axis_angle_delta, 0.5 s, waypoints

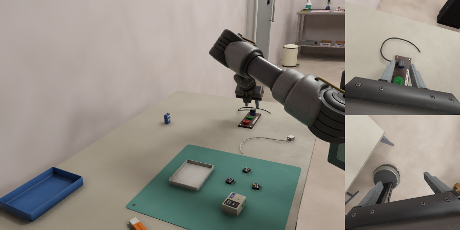R 393 -427 253, 0 0 -100, 0 -100 0, 110. L 671 -6 67, 35 -50 -79, -82 -57 0, 38. Base. Camera -370 892 576, 84 -40 -38, -44 -90 -4

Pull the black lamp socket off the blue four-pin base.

right position: 0.0 0.0 0.0
left position: 0.5 -0.7 -2.8; rotation: -0.15 -0.39 -0.91 0.3
base: 0.0 0.0 0.0
